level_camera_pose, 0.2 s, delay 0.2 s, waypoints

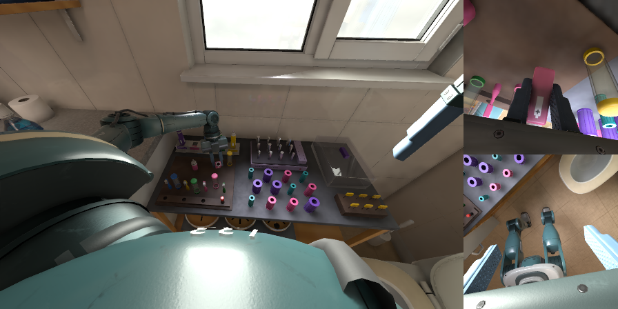R 267 136 105, 0 100 0, 85 0 -53, 110. L -65 544 452, 12 92 -38, 96 -1 27, 24. Base. Head 32 47. Camera 603, 0 73 68, 100 0 0
R567534276500600500585500447110 L484636363512592462596499527024 B500500500 E500500

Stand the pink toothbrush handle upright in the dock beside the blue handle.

L486636361529583451587498549020 E496498
